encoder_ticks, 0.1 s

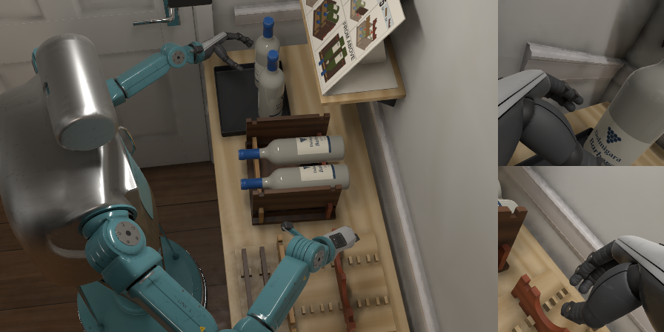R joints 53 64 -61 103 50 -48 43, 532 -316 193, 9 11 -99, 99 7 10, 23, tips 15 28 125, 23 66 126, 6 66 125. L joints 5 13 16 87 46 -25 39, 556 369 121, 72 -56 -41, -62 -79 0, 87, tips 15 4 124, 21 -98 126, 4 -98 125. Torso joints 395. Base. Camera 130 -742 1671, 17 43 -89, 93 -37 0
2653,2772,1356,3221,2611,1503,2533,23,15,28,125,23,66,126,6,66,125,2110,2197,2228,3039,2567,1759,2495,87,15,4,124,21,-98,126,4,-98,125,395,0,0,2048

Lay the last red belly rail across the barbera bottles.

2605,2759,1365,3162,2574,1530,2616,23,15,28,125,23,66,126,6,66,125,2110,2197,2228,3039,2567,1759,2495,88,15,5,124,21,-99,126,4,-97,125,395,0,0,2048
